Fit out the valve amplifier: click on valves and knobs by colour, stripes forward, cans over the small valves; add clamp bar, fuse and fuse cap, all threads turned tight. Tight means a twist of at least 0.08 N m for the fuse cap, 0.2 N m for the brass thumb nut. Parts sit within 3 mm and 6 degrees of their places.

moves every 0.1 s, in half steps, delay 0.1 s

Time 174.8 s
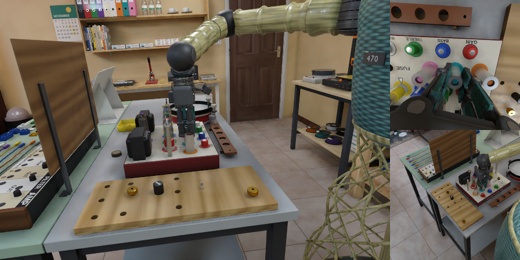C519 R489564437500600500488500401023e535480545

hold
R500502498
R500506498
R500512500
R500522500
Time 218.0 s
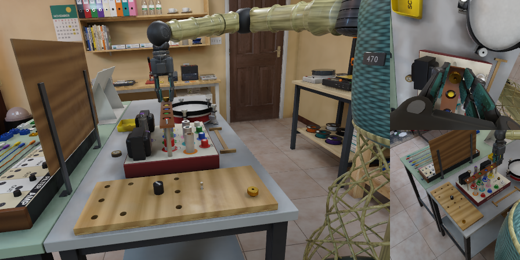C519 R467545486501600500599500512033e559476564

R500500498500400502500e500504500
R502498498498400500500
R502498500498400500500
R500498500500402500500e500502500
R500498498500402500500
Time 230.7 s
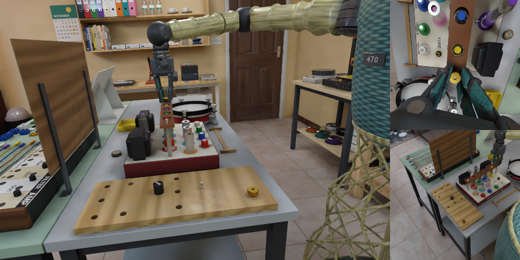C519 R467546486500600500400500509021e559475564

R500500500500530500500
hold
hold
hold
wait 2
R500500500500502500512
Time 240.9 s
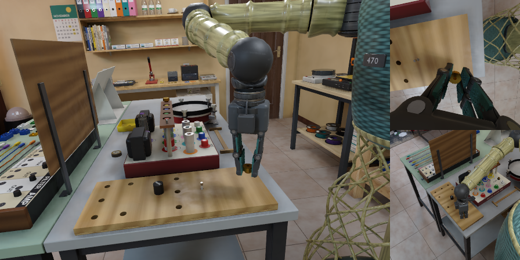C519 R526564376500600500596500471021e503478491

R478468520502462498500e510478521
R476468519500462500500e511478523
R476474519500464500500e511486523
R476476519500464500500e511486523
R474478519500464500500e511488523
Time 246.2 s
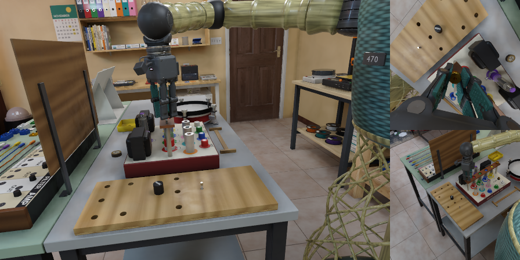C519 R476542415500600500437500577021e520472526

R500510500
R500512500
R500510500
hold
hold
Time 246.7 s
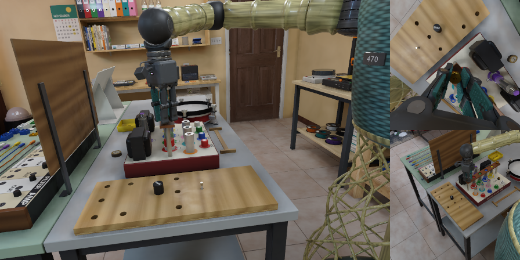C519 R476545415501600500437501577021e520472526

hold
R500504498500500502505
R500508498500508502500
R500506500500544500500e498506498
R498506500502580500500
R500506500502598500500e498502498
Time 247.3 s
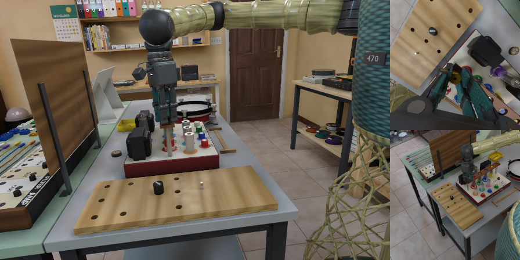C519 R476545415500600500455500589021e520473526

R500506500500604500500
R500506500500604500500e500502500
R500504500502604500500
R498504500502604500500e500498500
R500504500502602500500
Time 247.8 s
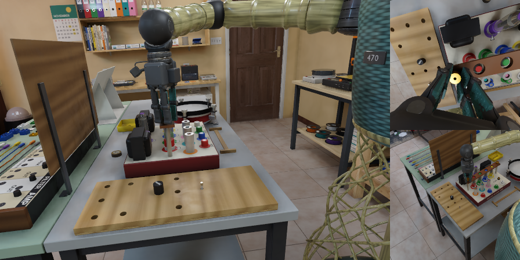C519 R476545415500600500548500588021e520472526

R500504500502604500500e500498500
R500504500502604500500
R500504500502602500500e498500498
R500504500502602500500
R500504500502604500500e498500498
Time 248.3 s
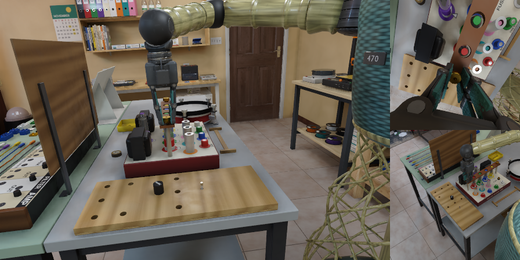C519 R476545415500600500599500511021e520471526

R500504500502602500500
R498504500502602500500e500496500
R500504500502602500500
R500504500502602500500e498500498
R500504500502602500500
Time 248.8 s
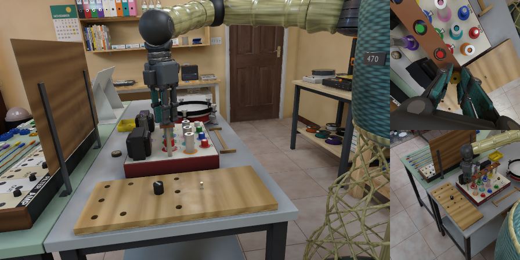C519 R476545415500600500565500424021e520469526

R500504500502602500500e500496500
R500504500502604500500
R500504500502604500500e500496500
R500504500502602500500
R500504500502602500500e500496500
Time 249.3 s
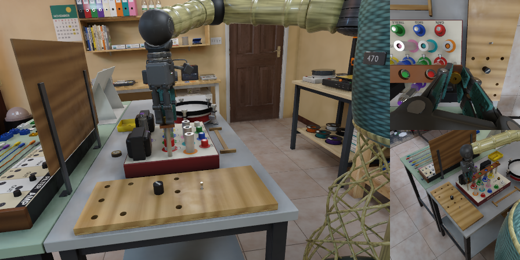C519 R476545415500600500475500403021e520468525

R500504500502604500500e500498500
R500504500502602500500e498494496
R500502500502602500500e498494496
R498502500502602500500
R498502500502572500500e500496500
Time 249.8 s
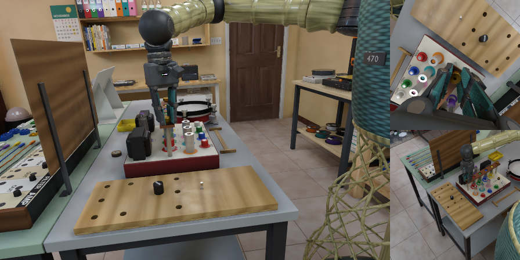C519 R476545415500600500406500465021e520466525

R500502500502532500500
hold
hold
R500502500500500500512
R500502500500492500500
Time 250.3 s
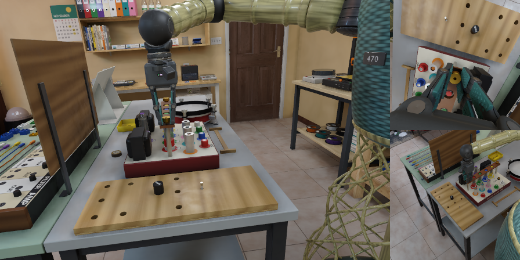C519 R476545415500600500401500488021e520465525

R500500500500458500500
R500498498500420500500e500506502
R500498498500402500500
R500500498500400500500e498510500
R500498498500402500500
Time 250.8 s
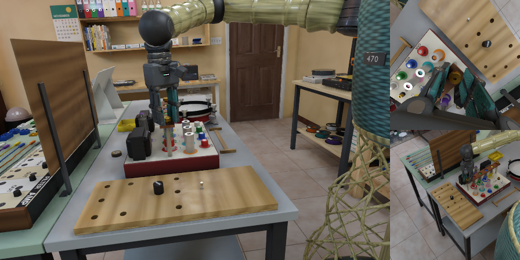C519 R476545415500600500425500434033e520466525

R502500500500400500500e500510502
R500500500500400500500
R500502500500402500500e500510502
R500500498500400500500
R502500498500402498500e500508502
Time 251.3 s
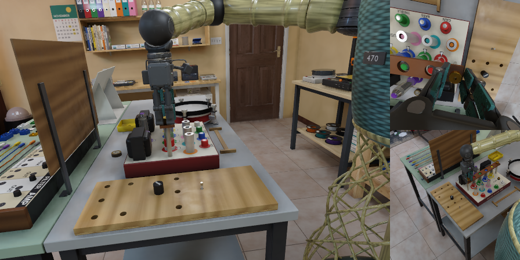C519 R476546415500600500509500400033e520468525

R500498498500400498500
R500500500500400500500e502506504
R500498500498400500500
R502500500500400500500e502508504
R500500498500402500500
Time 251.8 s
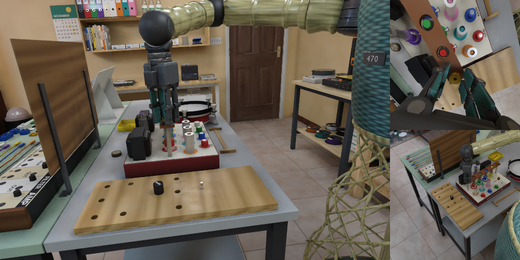C519 R476545415500600500586500449033e520469526

R500500498500402498500e500506502
R500498498500400500500e500508502
R500500500498400500500
R500502500500400498500e500506502
R500500500500402500500
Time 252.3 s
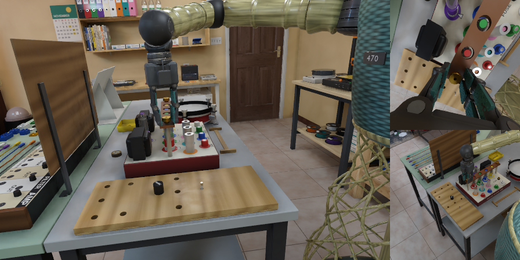C519 R476545415500600500592500540033e520471526

R500500498500402500500e502506504
R502498498500402500500
R502500500500400498500e500510502
R500498500498400500500
R500500500498400500500e500508500
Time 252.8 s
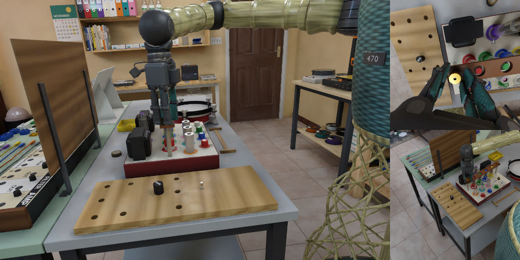C519 R476545415500600500522500598033e520472526

R500500500500400500500
R500500498500400500500e498506498
R500500498500400500500
R500500500500420500500e500504500
R500500500500460500500
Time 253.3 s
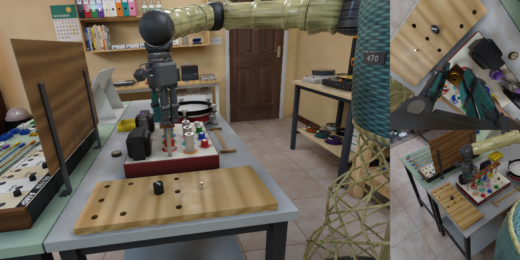C519 R476545415500600500435500576033e520473526

R500500500500490498500
hold
R502500498500500500484
R502500498
hold
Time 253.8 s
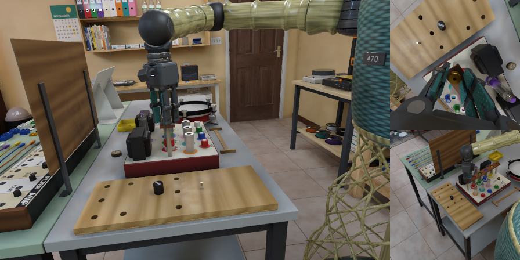C519 R476546415500600500427500569027e520474526

hold
R500500500500520500500
R500500500500560500494e500500500
R500500500500588502500
R500498500500598502500e500494498
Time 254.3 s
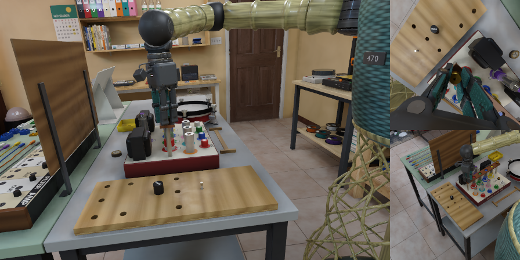C519 R476546415500600500451500587021e520473526

R500498500502600500500e500498500
R500498500502600500500
R500498500502600500500e500496500
R500498500502598500500
R500498500502598500500e500496500
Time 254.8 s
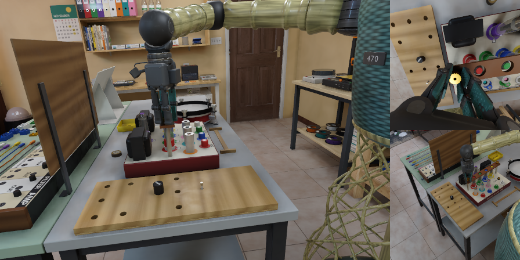C519 R476546415500600499541500591021e520472526

R500498500502600500500
R500498500502600500500e500496500
R500498500502600500500
R500498500502600500500e497496494
R500498500502600500500
